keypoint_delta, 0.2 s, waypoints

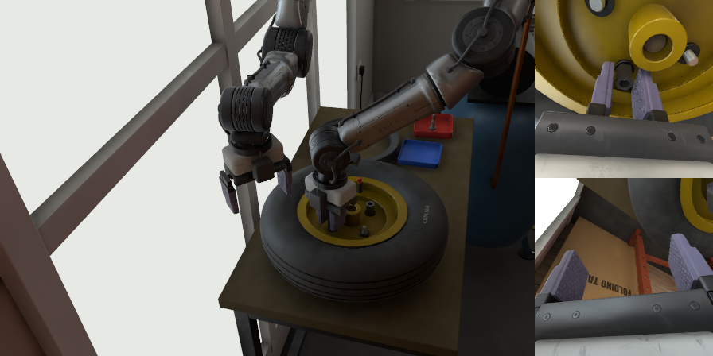R -72 572 742, 0 100 0, 90 0 43, 94. L 65 724 831, 0 100 0, 69 0 -72, 24. Camera 837, -6 59 81, 100 10 0

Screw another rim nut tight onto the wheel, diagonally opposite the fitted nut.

R500500500500500500500500500 L502500500511500520487500480
